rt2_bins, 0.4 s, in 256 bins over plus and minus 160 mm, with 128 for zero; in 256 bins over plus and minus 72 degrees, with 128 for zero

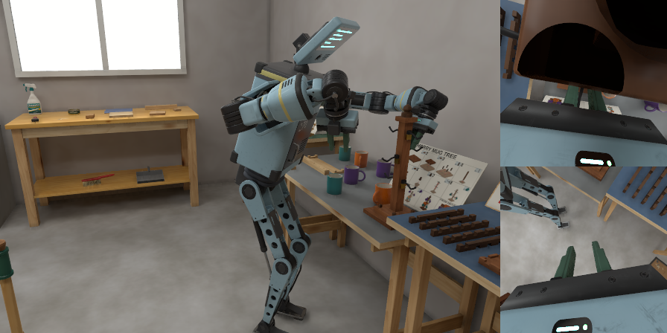R 364 -490 427, 0 45 -89, 100 0 0, 32. L 536 57 325, -32 -31 -89, -70 72 1, 17. Base. Camera 619 -1603 706, -43 86 -29, 89 45 0

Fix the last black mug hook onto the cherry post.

0 128 128 128 128 128 128 180 128 128 124 128 128 128 255 128 128 128
